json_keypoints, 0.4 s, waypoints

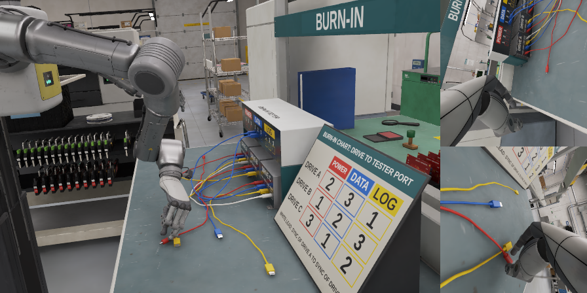R 422 -268 25, -45 -24 -86, 46 -89 0, 10, tips 16 32 134, 16 70 135, 7 47 80, -11 44 71. L 509 587 207, 34 46 -82, -80 59 0, 15, tips 15 -29 134, 17 -72 135, 7 -47 80, -11 -43 71. Base. Camera 458 -1206 523, 12 95 -28, 99 -15 -7
{"right": {"points": [476.6, -239.5, 128.3, 415.3, -254.9, 25.2, 429.0, -281.3, 25.3], "thumb": [15.6, 32.5, 133.9], "index": [16.5, 69.6, 135.5], "middle": [7.1, 47.1, 79.7], "ring": [-10.7, 43.5, 71.1]}, "left": {"points": [467.7, 531.9, 305.3, 494.7, 597.2, 206.8, 522.6, 576.5, 206.8], "thumb": [15.0, -28.8, 134.4], "index": [16.5, -72.3, 135.3], "middle": [6.7, -47.3, 80.0], "ring": [-11.1, -43.2, 71.3]}, "base": [0.0, 0.0, 0.000]}

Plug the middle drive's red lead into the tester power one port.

{"right": {"points": [478.3, -243.9, 116.7, 416.8, -255.8, 12.8, 433.1, -286.9, 12.7], "thumb": [14.3, 27.0, 134.3], "index": [15.9, 75.0, 135.3], "middle": [7.1, 47.1, 80.7], "ring": [-10.7, 43.5, 72.0]}, "left": {"points": [468.2, 533.7, 304.3, 495.0, 598.9, 205.7, 523.1, 578.1, 205.7], "thumb": [15.4, -28.7, 134.5], "index": [16.3, -73.0, 135.3], "middle": [6.6, -47.2, 79.9], "ring": [-11.1, -43.3, 70.5]}}
